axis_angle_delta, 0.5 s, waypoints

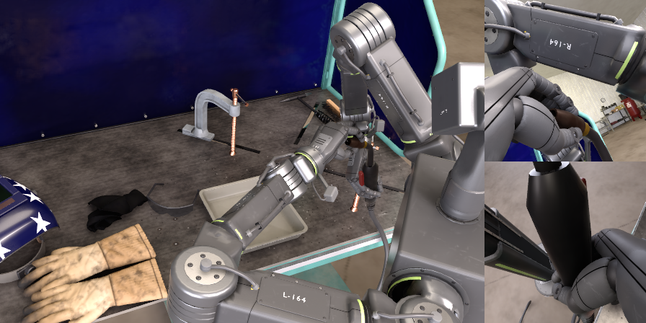R 180 -306 1120, -79 4 -62, 44 74 -51, 0, tips 13 33 102, 19 44 104, 6 47 104, -8 37 46, -18 35 43. L 247 -192 1319, -48 -75 -45, 3 50 -87, 11, tips 13 -26 104, 20 -49 105, 5 -51 105, -9 -36 47, -18 -35 43. Camera 180 677 1913, 26 -74 -62, -93 -37 5

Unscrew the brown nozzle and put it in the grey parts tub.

right position: 0.1 -0.1 0.2; rotation: 0.82 0.23 0.52 0.3; thumb: 0.2 1.6 -0.7; index: -0.1 -0.8 -0.3; middle: -0.2 -1.8 -1.4; ring: -0.1 0.0 0.0; little: 0.1 -0.1 0.1
left position: 0.0 0.0 0.0; rotation: 0.47 0.38 0.80 0.2; gripper: 1.9; thumb: 0.0 0.4 0.0; index: 0.0 -0.4 0.0; middle: 0.0 -0.4 0.1; ring: 0.1 0.2 0.1; little: 0.1 0.1 0.0
